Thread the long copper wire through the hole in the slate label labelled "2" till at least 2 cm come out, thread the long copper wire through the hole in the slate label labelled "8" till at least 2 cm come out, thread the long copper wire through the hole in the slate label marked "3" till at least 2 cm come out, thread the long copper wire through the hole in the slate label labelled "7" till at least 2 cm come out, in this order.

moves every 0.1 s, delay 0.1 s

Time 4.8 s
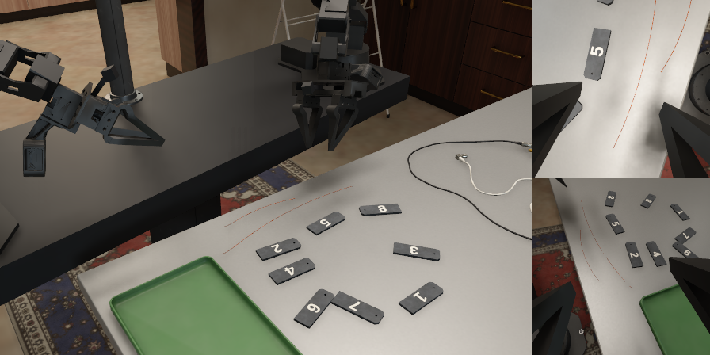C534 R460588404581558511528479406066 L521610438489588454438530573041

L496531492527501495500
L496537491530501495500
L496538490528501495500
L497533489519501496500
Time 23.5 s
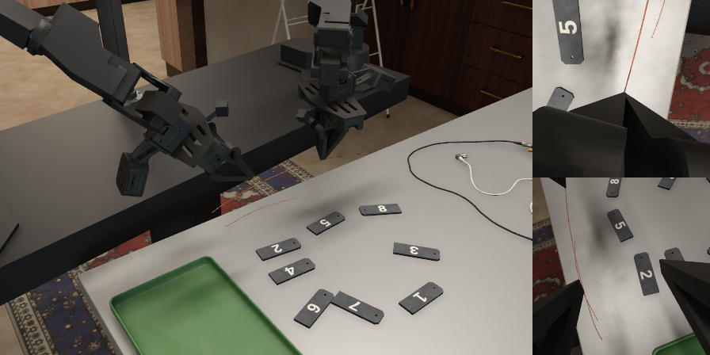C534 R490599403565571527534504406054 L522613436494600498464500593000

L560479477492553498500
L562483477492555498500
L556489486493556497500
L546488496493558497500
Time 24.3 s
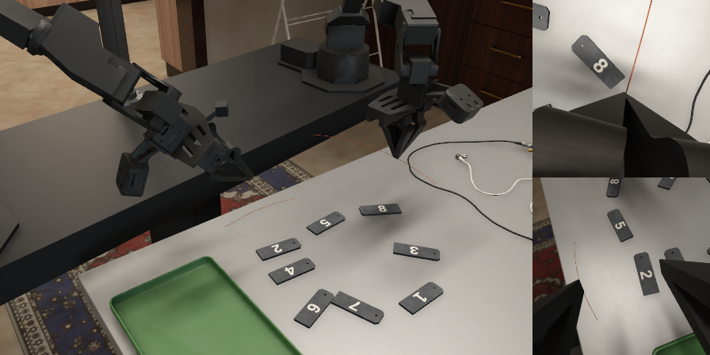C534 R490599403565571527534504406054 L552611433494600497581506558000

L490486548492555497500
L490488548493555497500
L495491541493555497500
L502495533493555497500
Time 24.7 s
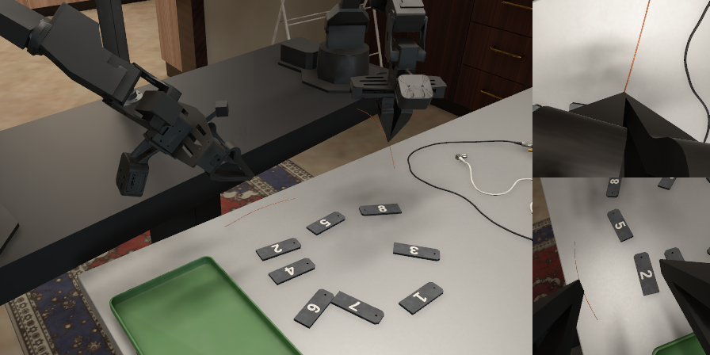C534 R490599403565571527534504406054 L550610447494600496600506497000

L508506522493549498500
L511517514494540500500
L510525506493526501500
L506527500492513503500
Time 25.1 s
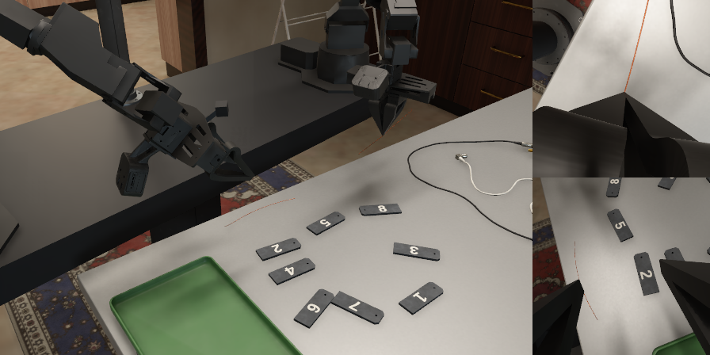C534 R490599403565571527534504406054 L551614457494600496580503440000

L502525496490505507500
L501519495487501511500
L502513496484499515500
L505509497482497517500
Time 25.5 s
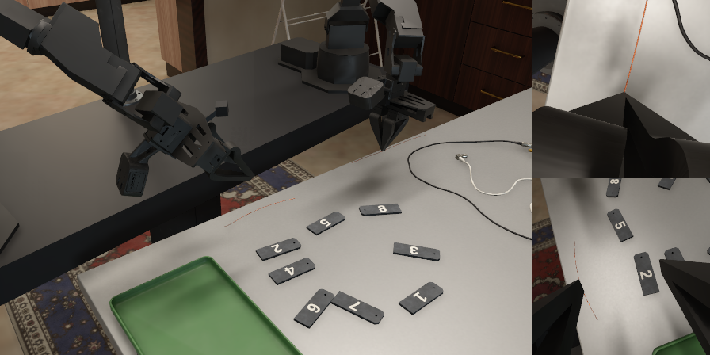C534 R490599403565571527534504406054 L552623457487598488571501430000

L505506499481496519500
R503491499 L506504500480495520500
R509497500500500498500 L506501500479495521500
R516507500500500500500 L507500499479494521500
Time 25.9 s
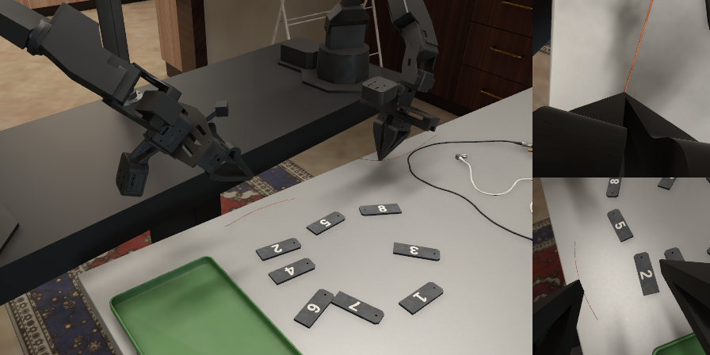C534 R490599403565571527534504406054 L552627457468590470570502428000

R527521499500500503500 L507501499480494521500
R536531498501500504500 L505502498481494520500
R541537499501500504500 L504502498481495519500
R543538500501500503500 L503502498482495517500
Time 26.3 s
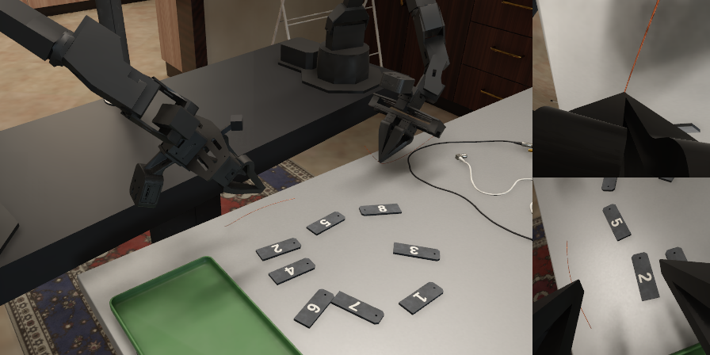C534 R495606402562574527534506406054 L554628458451572451571500429000

R538530500501500502500 L503501498485495514500
R531520500 L503500498489496511500
R522508500500500499500
hold
